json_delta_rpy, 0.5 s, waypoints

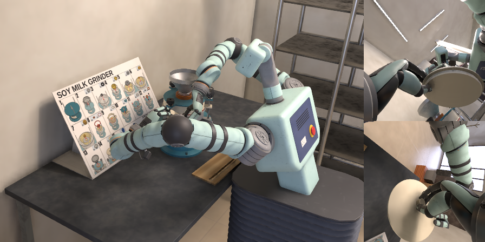R 394 218 263, 53 43 -74, -71 70 -10, 9, tips 13 30 102, 19 54 105, 4 51 104. L 426 265 288, -23 -96 -17, 20 12 -97, 8, tips 9 -27 104, 18 -46 105, 3 -50 106. Base. Camera -294 1413 978, 44 -77 -46, -85 -52 5

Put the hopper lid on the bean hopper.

{"right": {"position": {"x": 0.4, "y": 0.3, "z": -0.4}, "rotation": {"roll": 0.0, "pitch": 0.0, "yaw": -0.1}, "grip": 0.00, "thumb": {"thumb_x": 2.1, "thumb_y": 20.2, "thumb_z": -9.1}, "index": {"index_x": -1.7, "index_y": -12.5, "index_z": -4.2}, "middle": {"middle_x": 0.2, "middle_y": -8.8, "middle_z": -3.8}}, "left": {"position": {"x": -0.3, "y": -0.2, "z": 0.2}, "rotation": {"roll": -0.2, "pitch": 0.3, "yaw": 0.0}, "grip": 0.33, "thumb": {"thumb_x": 2.6, "thumb_y": 10.8, "thumb_z": 0.0}, "index": {"index_x": 0.1, "index_y": -12.8, "index_z": 0.0}, "middle": {"middle_x": -0.8, "middle_y": -12.2, "middle_z": -1.0}}}
